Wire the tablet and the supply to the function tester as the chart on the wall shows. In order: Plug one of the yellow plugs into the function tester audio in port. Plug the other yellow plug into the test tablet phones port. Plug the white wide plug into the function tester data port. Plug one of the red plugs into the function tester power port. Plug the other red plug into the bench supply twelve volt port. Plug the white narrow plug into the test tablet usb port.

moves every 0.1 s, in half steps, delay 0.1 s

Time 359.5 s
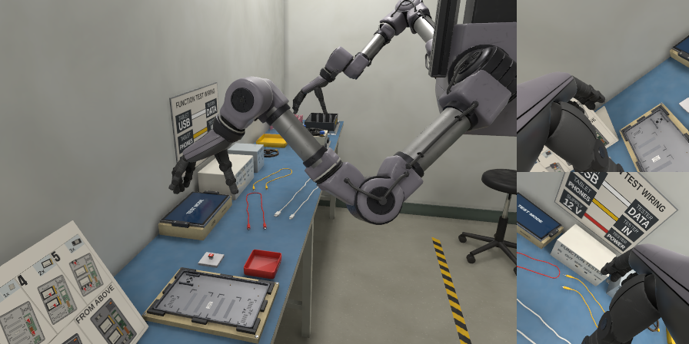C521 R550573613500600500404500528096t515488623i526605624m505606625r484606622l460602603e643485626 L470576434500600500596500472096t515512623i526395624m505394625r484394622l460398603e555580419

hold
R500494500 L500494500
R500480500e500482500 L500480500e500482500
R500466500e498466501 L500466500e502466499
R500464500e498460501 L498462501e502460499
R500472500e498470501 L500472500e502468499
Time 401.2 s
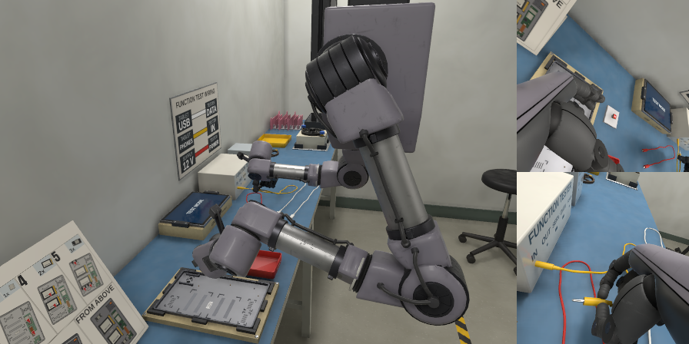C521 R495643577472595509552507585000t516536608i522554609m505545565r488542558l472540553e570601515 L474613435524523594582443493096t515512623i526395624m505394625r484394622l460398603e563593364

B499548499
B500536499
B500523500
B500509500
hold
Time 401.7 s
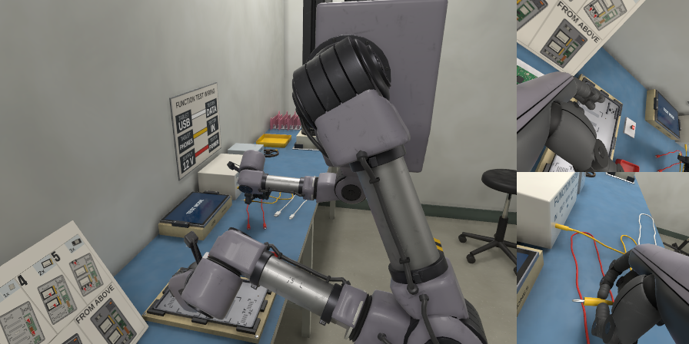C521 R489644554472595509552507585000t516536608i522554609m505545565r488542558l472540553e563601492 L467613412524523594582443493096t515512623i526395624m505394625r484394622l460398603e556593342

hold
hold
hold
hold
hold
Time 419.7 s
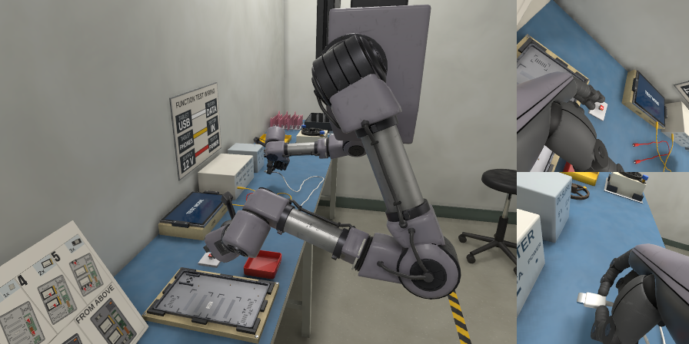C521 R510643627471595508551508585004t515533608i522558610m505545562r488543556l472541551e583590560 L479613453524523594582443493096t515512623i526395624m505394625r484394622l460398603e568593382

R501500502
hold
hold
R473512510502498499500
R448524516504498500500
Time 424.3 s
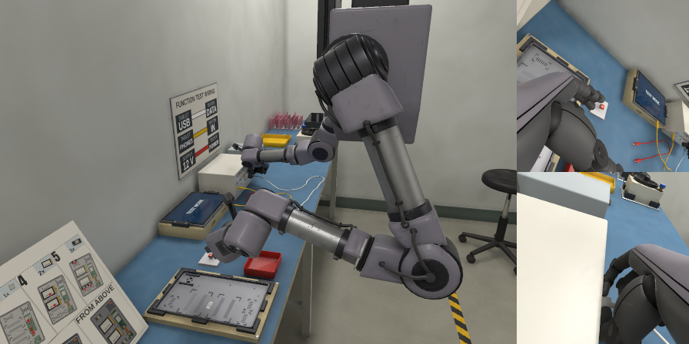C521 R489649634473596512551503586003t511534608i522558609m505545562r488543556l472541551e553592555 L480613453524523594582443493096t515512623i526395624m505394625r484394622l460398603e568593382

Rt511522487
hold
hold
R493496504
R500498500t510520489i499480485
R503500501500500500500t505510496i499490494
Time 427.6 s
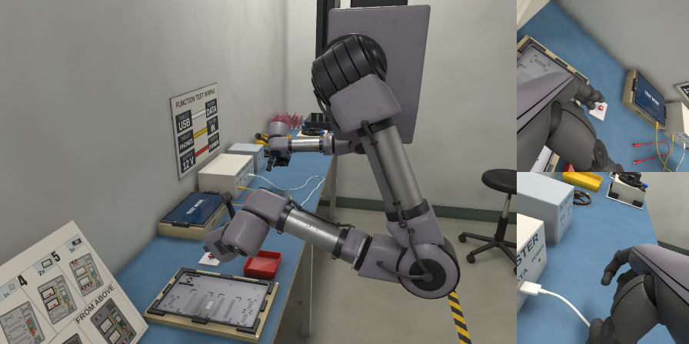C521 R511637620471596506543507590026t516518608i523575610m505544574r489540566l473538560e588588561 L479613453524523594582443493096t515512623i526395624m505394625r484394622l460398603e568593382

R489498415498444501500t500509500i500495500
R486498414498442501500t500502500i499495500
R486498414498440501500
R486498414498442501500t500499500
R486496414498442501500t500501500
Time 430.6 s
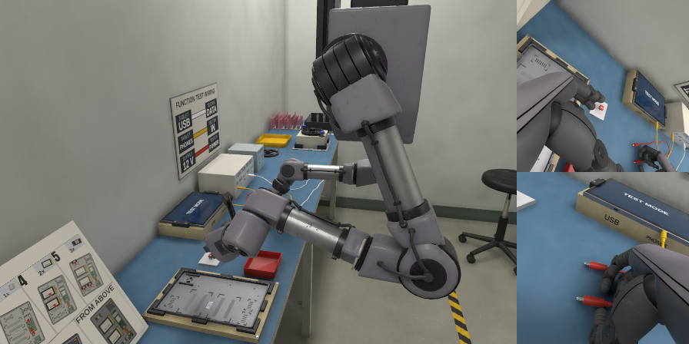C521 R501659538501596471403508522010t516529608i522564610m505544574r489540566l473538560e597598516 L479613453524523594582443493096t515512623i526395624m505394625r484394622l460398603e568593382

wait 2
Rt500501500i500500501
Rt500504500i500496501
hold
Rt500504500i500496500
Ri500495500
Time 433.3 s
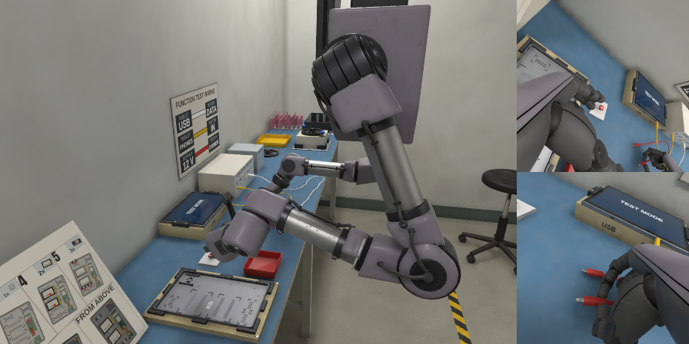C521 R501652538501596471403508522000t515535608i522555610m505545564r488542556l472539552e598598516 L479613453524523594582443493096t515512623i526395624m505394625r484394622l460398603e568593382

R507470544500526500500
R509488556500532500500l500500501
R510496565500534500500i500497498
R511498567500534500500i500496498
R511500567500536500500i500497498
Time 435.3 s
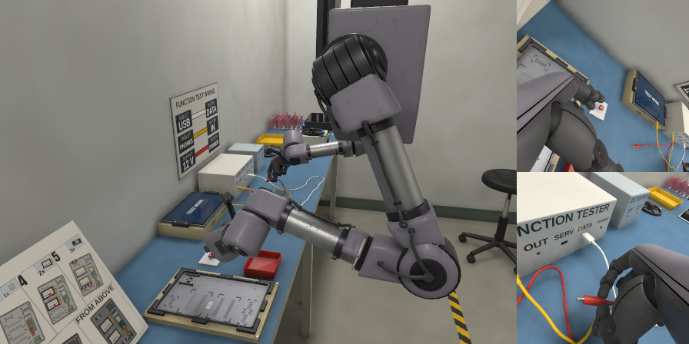C521 R510644606472595490491508599000t515536608i522555609m505545563r488543555l472540551e603584558 L479613453524523594582443493096t515512623i526395624m505394625r484394622l460398603e568593382

R509500568500538500500t501505498
R509498568502538499500t501503499i500497499
R509498563502536499500t501504498i500496498l500499501
R510498561502534499500t501503499i500497498
R508498557502530499500t501504498i500496497
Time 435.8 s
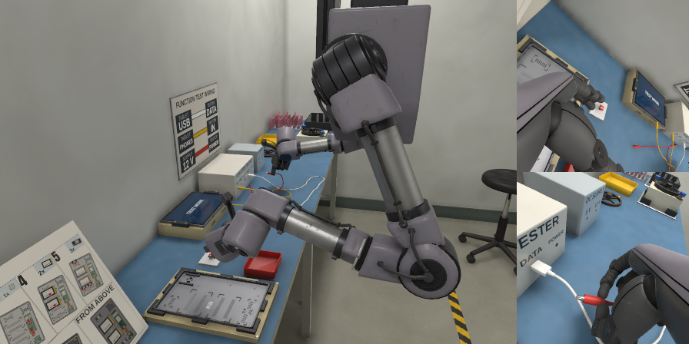C521 R512643625470595500525508596000t516535608i522555610m505545564r488543556l472540551e594584564 L479613453524523594582443493096t515512623i526395624m505394625r484394622l460398603e568593382

R506500549500526500500t501505498i500495497
R506500542500524500500t501503499i500497499
R506498533501518497500
R504498525501514497500i500497498m500499501r500499501
R500500518502510499500t500503499
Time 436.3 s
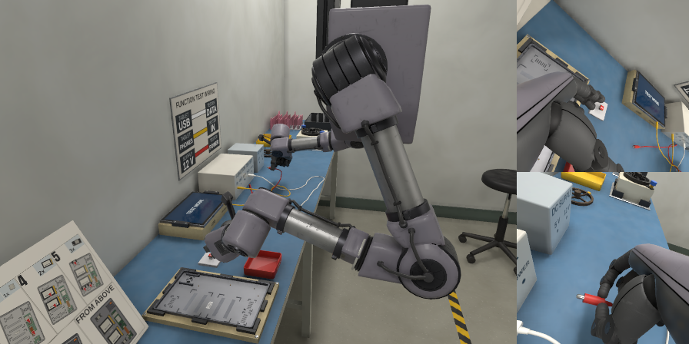C521 R514643638471596507547508588000t516535608i522555610m505545564r488543556l472539552e585584567 L479613453524523594582443493096t515512623i526395624m505394625r484394622l460398603e568593382

R501500511
R500500504500502500500
R501500502500502500500
hold
hold
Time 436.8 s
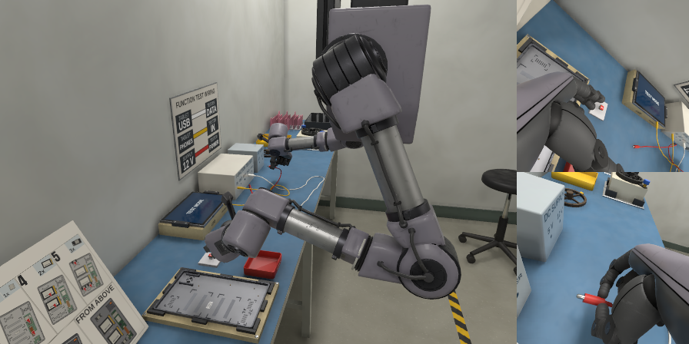C521 R514643641472596509552508585000t516535608i522555609m505544565r488542557l472539552e582585568 L479613453524523594582443493096t515512623i526395624m505394625r484394622l460398603e568593382

R475514509498498496500
R449526518499496494500
R435530519499496494500t501504498
R442528515499496494500t501505498i500496498
R463516511500496496500i500495497m500501499r500501499
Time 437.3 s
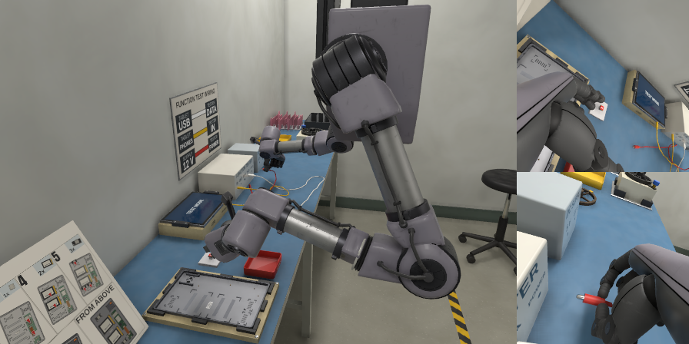C521 R506648643475597507550507586000t516535608i522555609m505544565r488542557l472539552e568588565 L479613453524523594582443493096t515512623i526395624m505394625r484394622l460398603e568593382

R476506506t501506497i500494497l500501499
Rt501505498i500495498m500501498
R498500501t501503499i500497499m500500499
Rm500500501l500500501
Rr500499501l500499501
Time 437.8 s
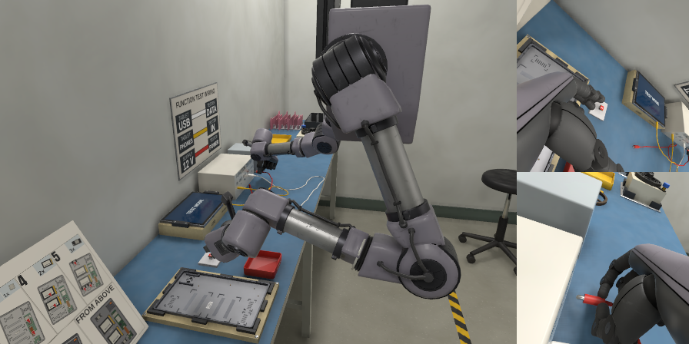C521 R500650645477597506549506587000t516536608i522555609m505545563r488543556l472540551e558588564 L479613453524523594582443493096t515512623i526395624m505394625r484394622l460398603e568593382

Rm500499501
hold
R500500500
hold
hold
R494498501
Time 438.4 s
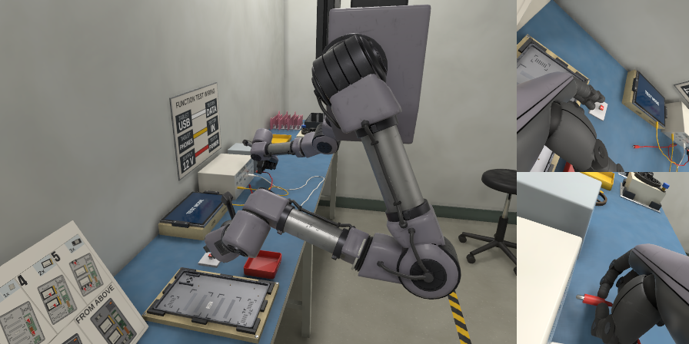C521 R500650645477597506549506587000t516535608i522555610m505544564r488542557l472540552e558588564 L479613453524523594582443493096t515512623i526395624m505394625r484394622l460398603e568593382

R488494502
R486496503
R488498504
R493500504
R495500503
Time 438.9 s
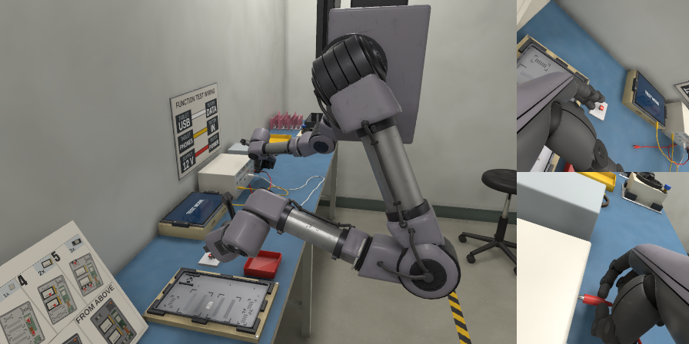C521 R498649646477597506549506587000t516535608i522555610m505544564r488542557l472540552e555587564 L479613453524523594582443493096t515512623i526395624m505394625r484394622l460398603e568593382

R492500502
R491498500
Ri500496498m500500501
Rt501504498i500496497m500501500
Rt501505498i500495497m500501499r500501499
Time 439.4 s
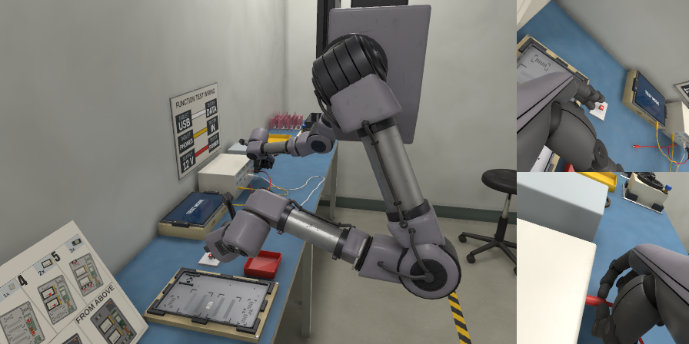C521 R496649646477597506549506587000t515535608i522555610m505544565r488542557l472540552e553587564 L479613453524523594582443493096t515512623i526395624m505394625r484394622l460398603e568593382

Rt501506497i499494496l500501499
R496500502t502509496i499492495
R492500502500506500500t503515492i499486490
R485500501500512500500t504519489i499482487
hold
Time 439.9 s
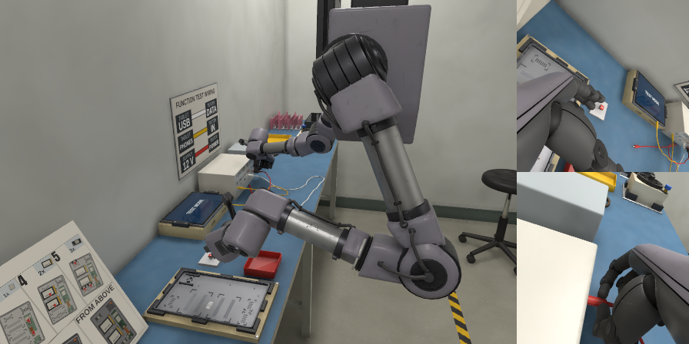C521 R496649646477597507551506586000t514536608i522555609m505545564r488543556l472540551e552587564 L480613453524523594582443493096t515512623i526395624m505394625r484394622l460398603e568593382

Rt506520489i499481487m500500499
hold
hold
R489496501
R485496501
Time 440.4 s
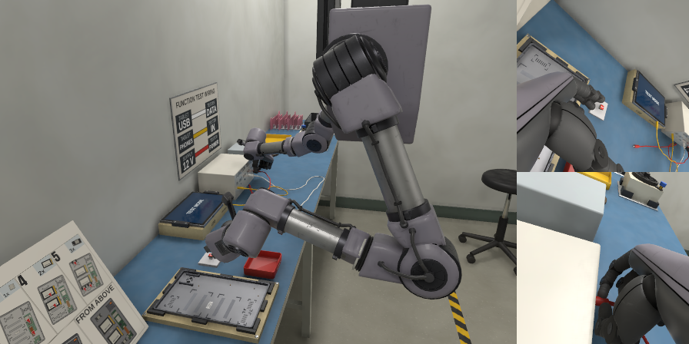C521 R495649646477597507554506584000t513538608i522555610m505545563r488543556l472540551e550586563 L480613453524523594582443493096t515512623i526395624m505394625r484394622l460398603e568593382

R480496501
R480494501501500502500
R480494501
hold
hold
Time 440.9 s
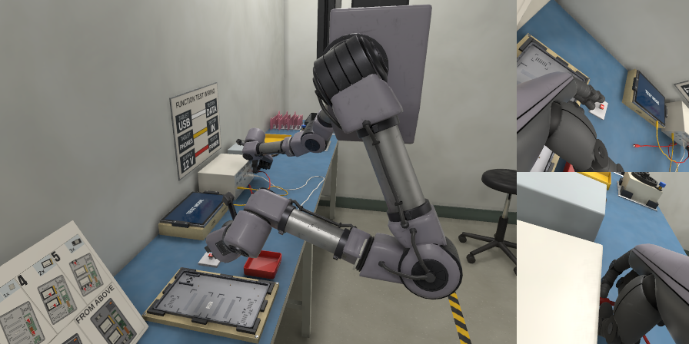C521 R494649646478597508554506584000t512538607i522555610m505545563r488543556l472540551e548586563 L480613453524523594582443493096t515512623i526395624m505394625r484394622l460398603e568593382

R479494500
R478494501t508517490i498481485r500500499
R478494501
hold
hold
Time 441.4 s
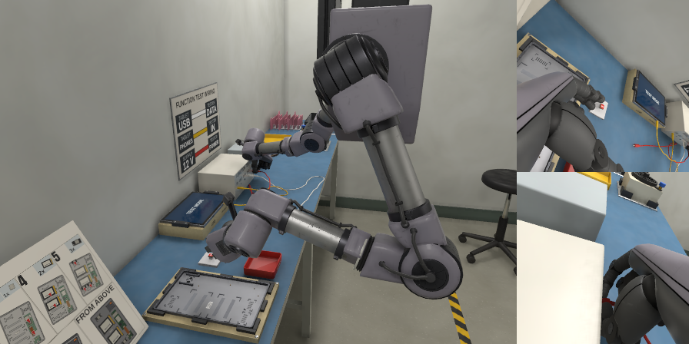C521 R494649646478597508554506584000t512538607i522555610m505545563r488543556l472540551e547586563 L480613453524523594582443493096t515512623i526395624m505394625r484394622l460398603e568593382

hold
R493496499
R500498500500500500500t507513493i499484489
R503498501t502505498i499494497
Rt499500500i500501500
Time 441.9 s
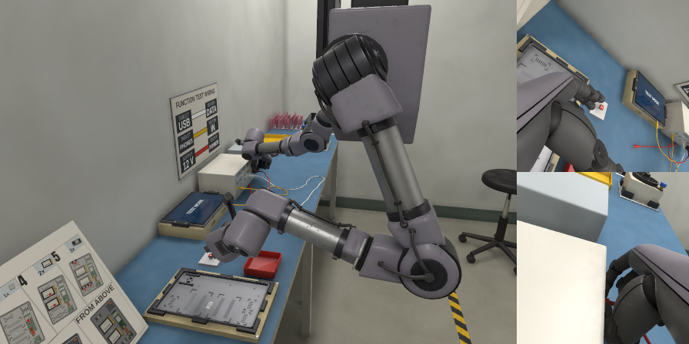C521 R493649646478597508554506584000t513538608i522555610m505545563r488543555l472540551e547586563 L480613453524523594582443493096t515512623i526395624m505394625r484394622l460398603e568593382

Rt499500500
Rt500499500i500501500
Ri500501500
Rt500497499i500503499
Rt501493499i501507499m500499503r500499503l500499502
Rt502493500i500505500m500499506r500499505l500499504
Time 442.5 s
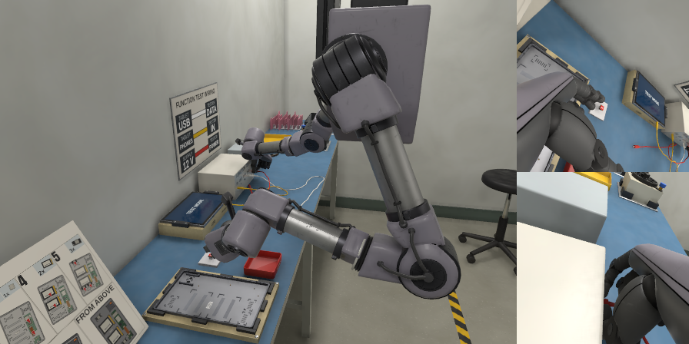C521 R494649646478597508554506584001t512536608i522558610m505545563r488543555l472540551e548586563 L479613453524523594582443493096t515512623i526395624m505394625r484394622l460398603e568593382

Rt502497501m500500506r500499505l500499504
R500498500t502500501m500500506r500499506l500499504
R504484498m500500505r500499505l500499504
R513470495t501499500i500501500m500499504r500499504l500499503
R539466488501500502500t501495500i501505500l500499502
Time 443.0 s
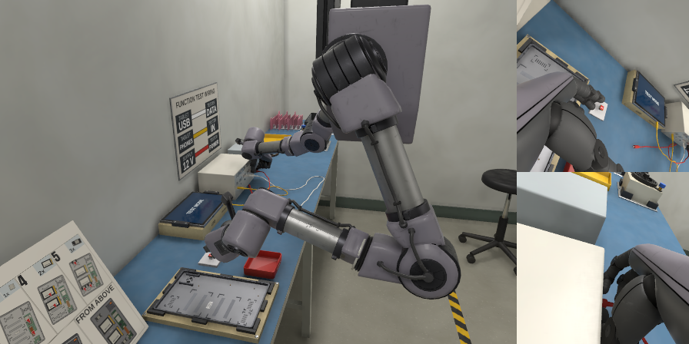C521 R494648646478597508554506584008t515530608i522563610m505544572r489541564l473539557e549586564 L479613453524523594582443493096t515512623i526395624m505394625r484394622l460398603e568593382

R560468482502498504500t501492500i501508499
R573474475501496506500t500490501i501510499
R570478474t500489500i501510500
R557482479500498504500t500493500
R543486484500498504500t500496500
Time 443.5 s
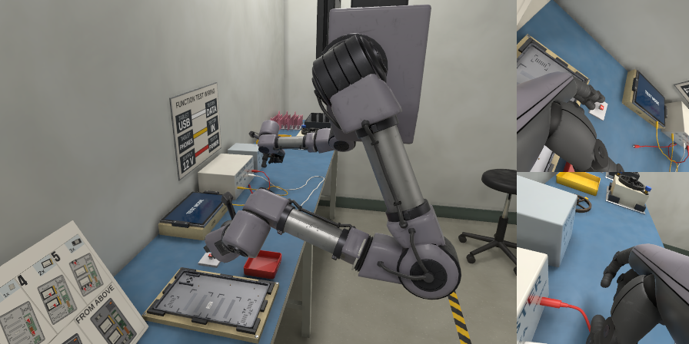C521 R509640641474596509553506585025t516519609i523574609m505543574r489540566l473538559e575586567 L480613453524523594582443493096t515512623i526395624m505394625r484394622l460398603e568593382

R530492489
R517496493
R507498496498500501500
hold
hold
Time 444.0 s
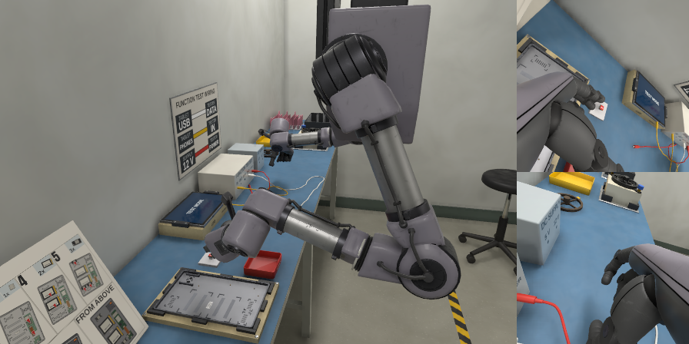C521 R516637638472596509552507585030t515515609i524578610m505543574r489540566l473538559e587582570 L479613453524523594582443493096t515512623i526395624m505394625r484394622l460398603e568593382

hold
R487498462500478500500t500502500i500498500
R475498423500454500500t500505500i500495500
R474500405500446500500t500508500i499492500
R473500406498446501500t500510500i499490500
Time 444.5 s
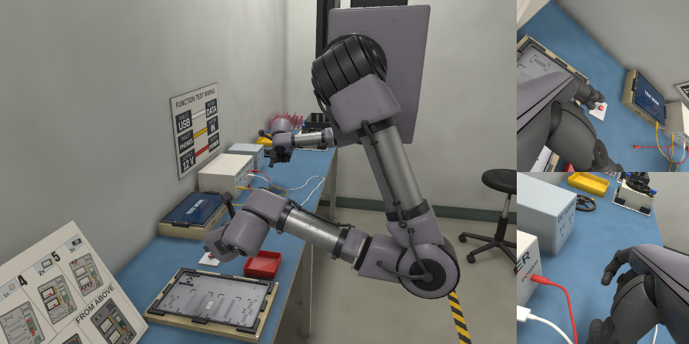C521 R513637630471596504537507592027t516517609i523575610m505543574r489540566l473538559e592582568 L479613453524523594582443493096t515512623i526395624m505394625r484394622l460398603e568593382

R470498409498446501500t500503499i500498499
R469496408500446500500t501507498i500494497m500500498r500500498l500500499
R470498405498446501500t500497500i500497500m500500501r500500501l500500501
R470498405498446501500t500500501r500500501l500500501
R468498406498444501500t500501501
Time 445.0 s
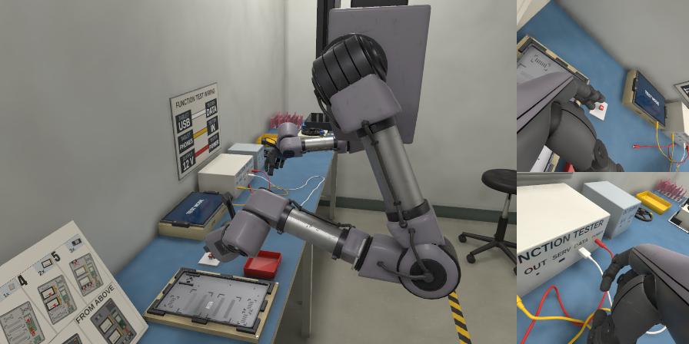C521 R506637604473596490489507599013t516526608i523565608m505543573r489540565l473538559e601585559 L479613453524523594582443493096t515512623i526395624m505394625r484394622l460398603e568593382

R469498408498446501500
R469498408498446501500t500504498i500496498m500500499l500500499
R469498408498446501500t501510496i499489495m500500497r500500497l500500497
R468498406498446501500t500501500i500500501m500501500r500499500l500500499
R466498407498446501500i500505503m500500501r500500501l500500501
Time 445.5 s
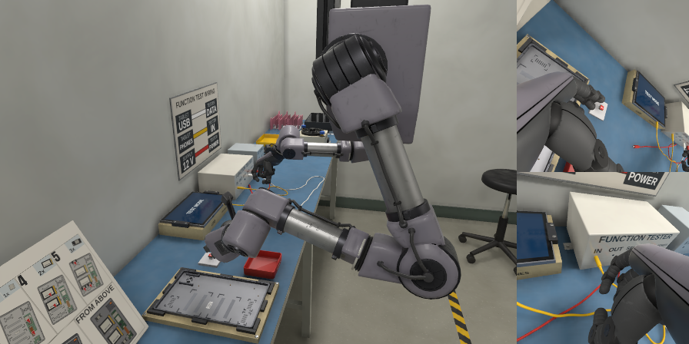C521 R498636578481596478442508581006t516531607i522560607m505543573r489540565l473538559e601591546 L479613453524523594582443493096t515512623i526395624m505394625r484394622l460398603e568593382

R468498406500446500500t499496502
R469498408500446500500
R469508412497448499500
R472520422497454499500
R478526437498464501500
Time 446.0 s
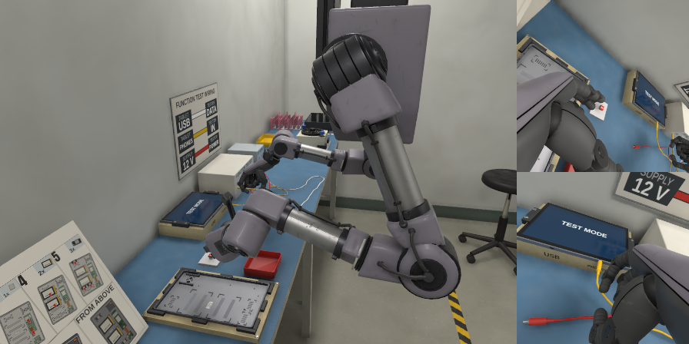C521 R490636553494596472410507544010t516529608i522565610m505543574r489540566l473538560e591599528 L479613453524523594582443493096t515512623i526395624m505394625r484394622l460398603e568593382

R485528454498474501500
R491524471499482498500
R493514483500490500500
R497506490500496500500
hold
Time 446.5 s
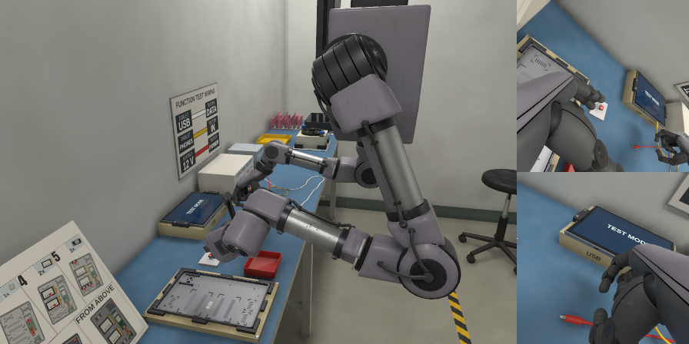C521 R486642542501596471403508522010t516529608i522565610m505543574r489540566l473538560e584602519 L479613453524523594582443493096t515512623i526395624m505394625r484394622l460398603e568593382

hold
R499500503
R500504500
R505528493500506500500
R509552484500512500500
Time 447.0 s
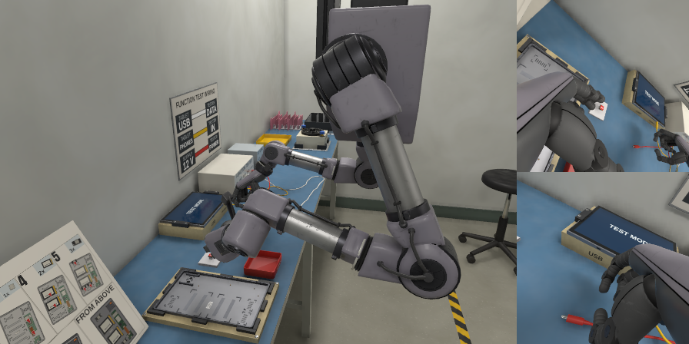C521 R486643541501596471403508521010t516529608i522565610m505543574r489540566l473538560e584602518 L479613453524523594582443493096t515512623i526395624m505394625r484394622l460398603e568593382

R512560480500512500500
R509552486500508500500
R503538494500504500500
R502526499
R500520500
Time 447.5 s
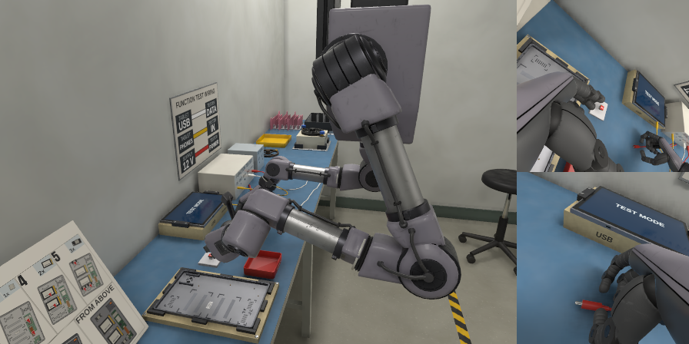C521 R488656538499596470405508529010t516529608i522565610m505543574r489540566l473538560e585602511 L479613453524523594582443493096t515512623i526395624m505394625r484394622l460398603e568593382

R500518500
R500512500
hold
hold
Rt500503500i500499501
Rt500506500i500496500
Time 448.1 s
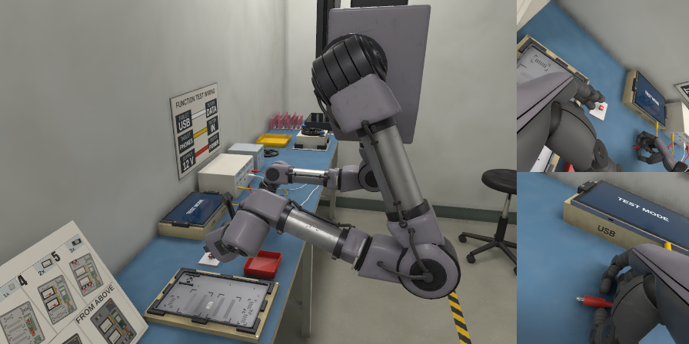C521 R488659538499596471405508529010t516529608i522564609m505543574r489540566l473538560e585602511 L479613453524523594582443493096t515512623i526395624m505394625r484394622l460398603e568593382

hold
Ri500495500
Ri500496500
Rt500502500i500496500
Rt500502500i500496500
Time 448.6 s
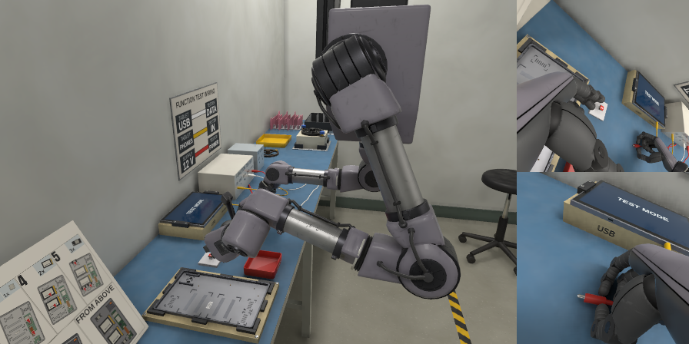C521 R488659538499596471405508529002t516534608i522559609m505543574r489540566l473538560e585602511 L479613453524523594582443493096t515512623i526395624m505394625r484394622l460398603e568593382

Rt500503500i500496500
Rt500500499i500499499
Rt500503498i500498498m500500498r500500498l500500498
Rt501505497i500495497m500500497r500500497
Rm500500497r500500497l500500497
